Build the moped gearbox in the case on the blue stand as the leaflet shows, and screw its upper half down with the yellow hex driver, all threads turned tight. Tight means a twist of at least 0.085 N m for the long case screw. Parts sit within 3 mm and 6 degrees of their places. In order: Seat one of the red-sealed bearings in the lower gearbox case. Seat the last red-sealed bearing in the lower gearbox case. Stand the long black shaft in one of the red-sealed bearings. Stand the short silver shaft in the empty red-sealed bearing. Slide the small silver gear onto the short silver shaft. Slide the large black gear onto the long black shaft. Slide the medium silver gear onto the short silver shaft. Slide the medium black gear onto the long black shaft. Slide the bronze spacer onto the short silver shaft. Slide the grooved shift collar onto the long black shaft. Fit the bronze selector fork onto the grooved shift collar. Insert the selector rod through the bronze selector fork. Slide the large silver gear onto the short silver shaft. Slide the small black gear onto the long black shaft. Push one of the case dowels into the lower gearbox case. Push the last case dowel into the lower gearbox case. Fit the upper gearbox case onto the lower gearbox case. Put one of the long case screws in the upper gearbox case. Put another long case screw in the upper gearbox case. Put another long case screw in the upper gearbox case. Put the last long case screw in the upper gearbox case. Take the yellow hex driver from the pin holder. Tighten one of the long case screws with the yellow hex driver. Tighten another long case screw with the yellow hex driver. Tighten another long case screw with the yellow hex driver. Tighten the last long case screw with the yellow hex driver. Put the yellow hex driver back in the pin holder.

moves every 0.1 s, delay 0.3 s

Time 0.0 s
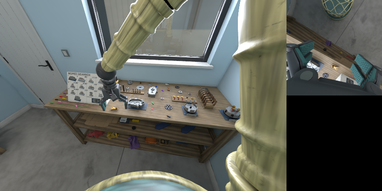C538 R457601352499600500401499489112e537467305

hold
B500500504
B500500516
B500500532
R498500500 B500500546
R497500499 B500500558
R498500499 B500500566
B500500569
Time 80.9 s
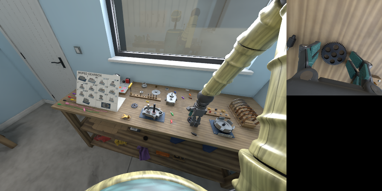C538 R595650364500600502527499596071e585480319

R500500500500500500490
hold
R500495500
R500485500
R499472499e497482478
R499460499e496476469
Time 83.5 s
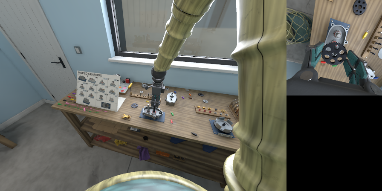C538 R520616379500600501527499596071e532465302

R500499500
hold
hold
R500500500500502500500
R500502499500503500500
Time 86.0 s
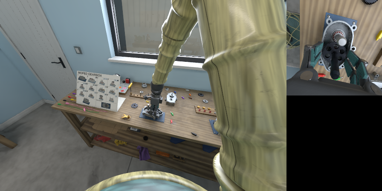C538 R520638379499600501533500594086e529476317

R499490500
R500479500
R500465499
R499456501e505479470
R497459510e504485477
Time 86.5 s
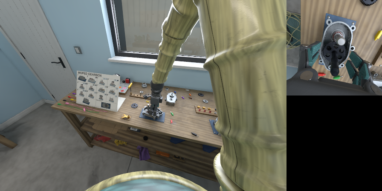C538 R520633379499600501533499594085e529474314

R493470522e500495492
R488486538e494508511
R485499548e491518526
R483507552e490525533
R483509551501501500500e490527533
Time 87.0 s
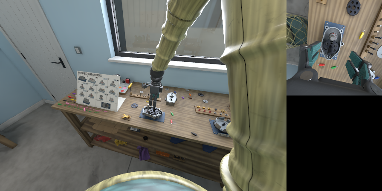C538 R517615391499600501533499594085e529469307

R484511551e490530534
R483512551e490532534
R483514551e490534533
R483514550e491536533
R483513550e492538532
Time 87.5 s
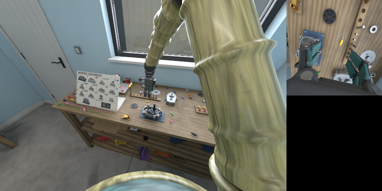C538 R509620416499600501534500594085e524484325

R484513551501501500500e492540532
R484514551e493543531
R484515549
R486518542
R488522534
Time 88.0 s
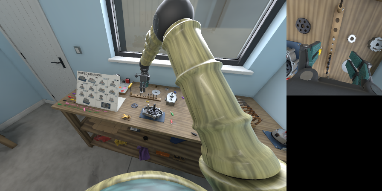C538 R500627444500600500535500594085e520506343

R493524521
R497523509
R499513502
R499504500
hold
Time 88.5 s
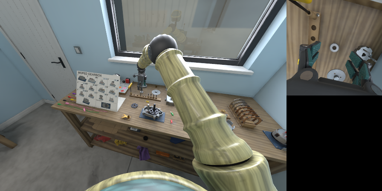C538 R496638459500600501535500594085e518526353

hold
R500510499500500500474
R499520498
R499524498
R499519499
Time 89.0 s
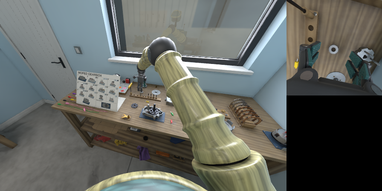C538 R495640459500600501535499594081e517527354

R500510499
hold
hold
hold
hold
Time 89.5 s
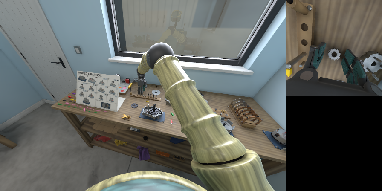C538 R495649458500600501535499594059e517531355

hold
hold
R500499499
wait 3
R500500500500500500460
R500500500500500500460
R500500500500500500460
R500500500500500500460
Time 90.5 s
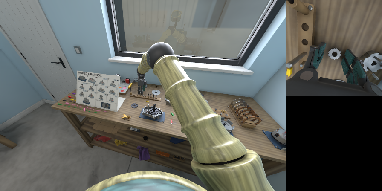C538 R495649458500600501535499594059e517531355

R500499499500500500490
R499499499500500500490
R499499500500500500490
hold
R500494500
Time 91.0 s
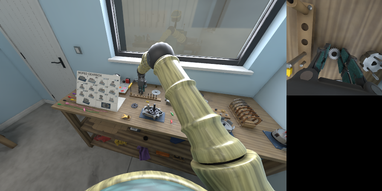C538 R495649458500600501535499594035e517531355

R500484500
R500471499
R500458498
R502456491e505468486
R504463478e505461481
